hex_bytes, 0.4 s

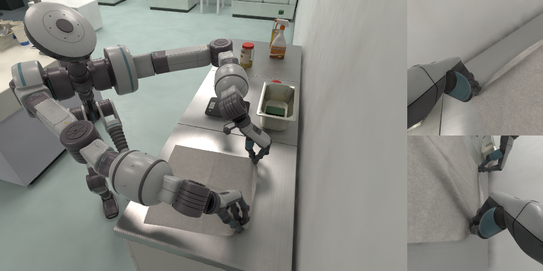R 119 778 453, 45 84 -30, 57 -2 82, 0, tips 20 46 154, 30 61 154, 7 60 154. L 214 781 752, 0 100 -1, -96 0 28, 0, tips 19 -55 151, 32 -61 154, 3 -61 155. Camera 805, 0 66 75, 100 0 0

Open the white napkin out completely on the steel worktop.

78877584E82B7D28D7A877D45DC88580F9E184B7FA98E83675C73D8037FF80078FADE7E2A2387681461E84280369F823
